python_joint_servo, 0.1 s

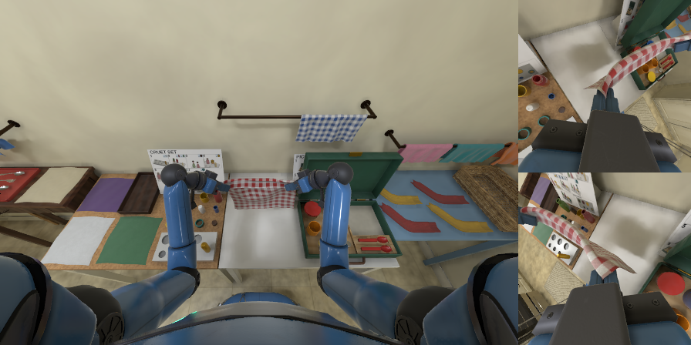R joints 5 12 120 39 -109 -22, 550 -124 365, 30 57 -77, 65 -71 -27, 6. L joints 8 12 121 39 -109 -23, 547 139 363, 31 -56 -77, -64 -72 27, 5. Torso joints 820. Base. Head 0 50. Camera 152 0 961, 62 0 -78, 0 -100 0
right.servo_j([0.094, 0.215, 2.103, 0.680, -1.901, -0.384])
right.gripper.move(0.006)
left.servo_j([0.132, 0.201, 2.115, 0.687, -1.906, -0.400])
left.gripper.move(0.005)
torso.move(0.820)
base.move(0.000, 0.000, 0.000)
head.move(0.002, 0.874)

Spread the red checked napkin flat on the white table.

right.gripper.move(0.000)
left.gripper.move(0.000)
head.move(-0.001, 0.874)
